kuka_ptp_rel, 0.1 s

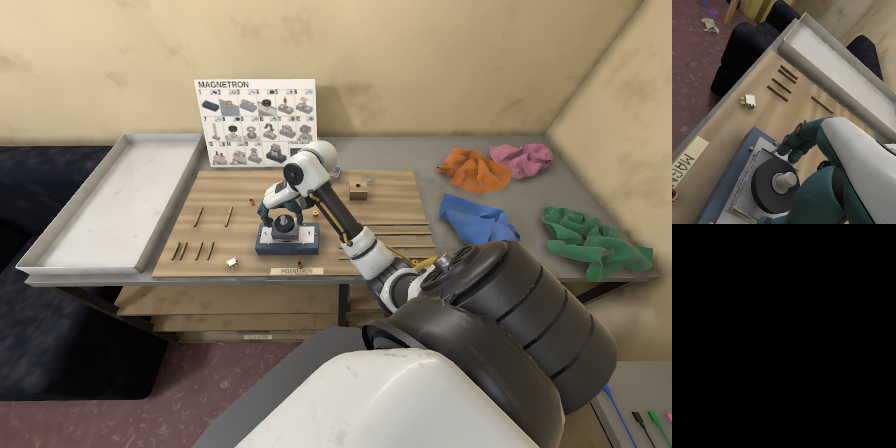R joints 16 17 111 45 -97 -32, 463 -222 119, -2 1 -100, 66 75 -1, 65, tips 15 7 124, 24 87 126, 7 86 125, -10 41 63, -22 40 57. Torso joints 442. Base. Head -41 53. Camera 48 -52 677, 45 -39 -80, -65 -76 0

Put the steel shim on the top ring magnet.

PTP_REL {A1 0.25, A2 0.16, A3 0.39, A4 0.24, A5 -0.46, A6 0.45}
GRIP(64.2)
